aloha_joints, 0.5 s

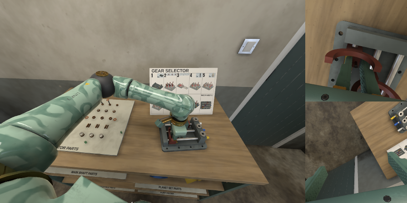R joints 142 31 -119 44 -128 156 122, 516 -369 480, 0 0 -100, 0 100 0, 110. L joints 91 17 -100 100 112 -96 48, 422 28 66, 1 0 -100, 91 42 1, 16. Torso joints 360. Base. Camera 136 30 524, 70 27 -66, 36 -93 0
[1.587, 0.300, -1.743, 1.748, 1.949, -1.667, 0.834, 0.14, 2.475, 0.545, -2.082, 0.760, -2.240, 2.729, 2.121, 1.00, 0.360, 0.000, 0.000, 0.000]

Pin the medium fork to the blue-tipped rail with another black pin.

[1.629, 0.304, -1.733, 1.766, 1.999, -1.686, 0.849, 0.14, 2.476, 0.546, -2.082, 0.761, -2.240, 2.729, 2.122, 1.00, 0.360, 0.000, 0.000, 0.000]
